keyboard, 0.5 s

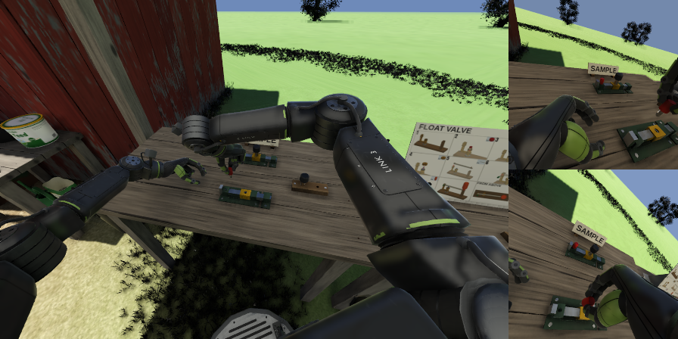R -83 397 428, 1 100 -1, 52 0 86, 10, tips 15 32 124, 23 57 126, 7 57 126, -10 42 56, -22 42 51. L -214 480 467, 76 64 -15, -20 1 -98, 34, tips 15 -22 124, 24 -72 126, 6 -72 126, -10 -41 66, -21 -40 60. Base. Head -18 43. Camera 536, 0 68 73, 100 0 0

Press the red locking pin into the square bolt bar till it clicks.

R> a22 f38 s2 x10
